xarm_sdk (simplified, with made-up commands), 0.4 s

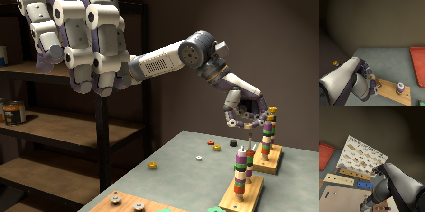R 633 53 355, 0 0 -100, 100 0 0, 96, tips 15 -12 123, 21 106 124, 4 106 125, -13 107 122, -28 104 102. L 534 533 157, 26 -17 -95, -54 -84 0, 9, tips 17 -29 106, 18 -62 108, 7 -44 67, -10 -42 60, -21 -40 54. Camera 870 -72 387, -70 67 -25, 69 72 0
right.set_servo_cartesian([633.4, 53.4, 355.3, -180.0, 0.0, 90.0])
right.set_gripper_position(850)
right.move_thumb(15.0, -12.0, 123.1)
right.move_index(21.1, 105.6, 124.2)
right.move_middle(4.0, 106.3, 125.3)
right.move_ring(-12.5, 106.7, 121.6)
right.move_little(-28.1, 104.4, 102.2)
left.set_servo_cartesian([533.7, 533.3, 156.5, 179.7, -17.9, -32.5])
left.set_gripper_position(78)
left.move_thumb(17.3, -29.3, 106.1)
left.move_index(17.8, -62.4, 107.9)
left.move_middle(6.5, -43.9, 67.1)
left.move_ring(-9.6, -41.5, 59.7)
left.move_little(-21.0, -40.1, 54.2)

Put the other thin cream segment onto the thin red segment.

right.set_servo_cartesian([633.3, 53.2, 355.6, -180.0, 0.0, 90.0])
left.set_servo_cartesian([539.6, 537.3, 153.4, 180.3, -18.2, -34.2])
left.set_gripper_position(54)
left.move_thumb(18.2, -31.3, 104.9)
left.move_index(17.8, -59.4, 106.9)
left.move_middle(6.5, -43.9, 68.0)
left.move_ring(-10.7, -41.5, 59.6)
left.move_little(-21.1, -40.3, 55.1)
